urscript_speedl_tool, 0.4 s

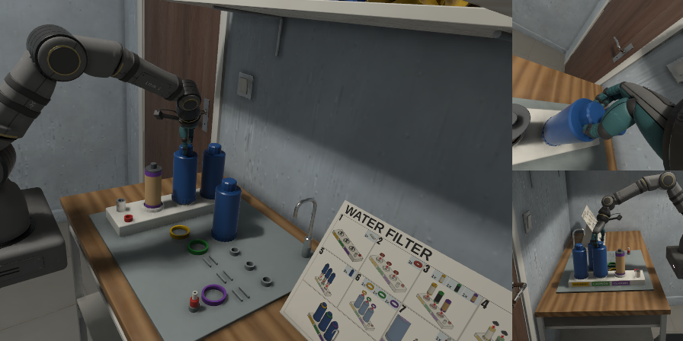R -171 380 1008, 0 100 -1, -1 1 100, 34, tips 11 16 104, 20 63 105, 6 63 105. Base. Camera 608, 5 39 92, 99 -12 0

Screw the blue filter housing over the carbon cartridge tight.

speedl(in_tool([0.002, -0.001, 0.001, 0.01, 0.01, 1.74]), a=5)
rq_move(194)
set_thumb([0.002, 0.003, -0.001])
set_index([0.000, 0.000, 0.000])
set_middle([0.000, 0.000, 0.000])
set_base([0.000, 0.000, 0.000])
